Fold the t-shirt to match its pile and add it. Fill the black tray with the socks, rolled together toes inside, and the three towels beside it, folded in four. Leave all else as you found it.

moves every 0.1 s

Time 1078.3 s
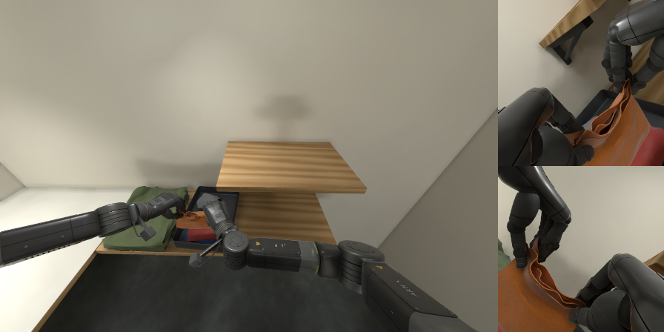C535 R461627351466573560464431563001t513538626i516555627m504554628r487547621l473549610e566608295 L437627352520593531451537421001t514464625i517447626m504448626r487453622l472441608e367562264 E500535

R503508520502500501500 L503507521
R503508521502500501500 L503506522501501500500
R503507522e495498502 L502507522
R503506522502500501500e494497503 L502506523
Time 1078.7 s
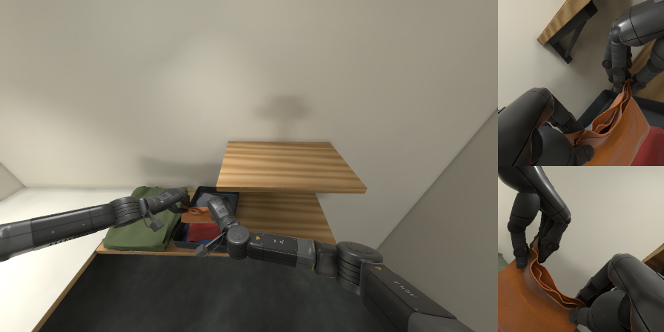C535 R462631360465571561465430562001t513538626i516555627m504554628r487547621l473549610e565608295 L437631361521593531450538422001t514464625i517447626m504448626r487453622l472441608e371563272 E500535

R503505522e493498503 L502505523501501500500
R503506522502500501500e492499502 L502505523
R502505522 L502505523
R502505522501500502500 L501506523
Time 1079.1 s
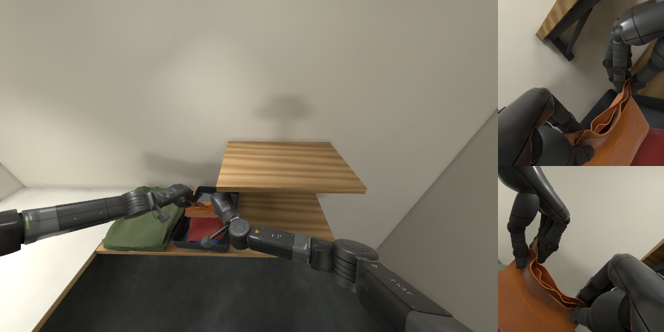C535 R463634369465569563465428560001t513538626i516555627m504554628r487547621l473549610e562607296 L438633371521592532449538423001t514464625i517447626m504448626r487453622l472441608e377562280 E500535

R502506522 L501507523501500500500
R502507522501501501500 L501507523
R501507524 L501507525500501500500
R501508524500500499500e483494505 L501507525500501500500
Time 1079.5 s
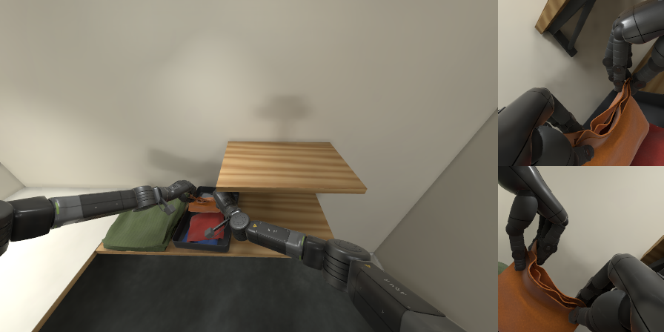C535 R463637379464568563467427560001t513538626i516555627m504554628r487547621l473549610e557607296 L438637381522592532449539423001t514464625i517447626m504448626r487453622l472441608e384560289 E500535

R501508518498500499500 L501508519
R501509509497500498500 L501511509500501501500
R500514496494500497500 L501515497499501501500
R500515487492500495500 L501517488499500502500
